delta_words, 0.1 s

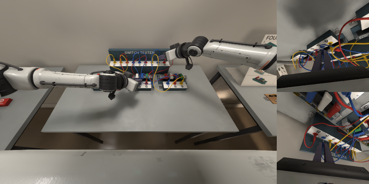R 145 366 545, -38 64 67, -86 1 -50, 9. L 3 424 391, 45 64 62, -81 0 59, 9. Base. Head 0 54. Camera 492, 0 81 58, 100 0 0

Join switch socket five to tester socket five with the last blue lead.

R right 0 close 9 L right 8 down 1 near 4 tipaway 0 close 9 B500500500 E499500
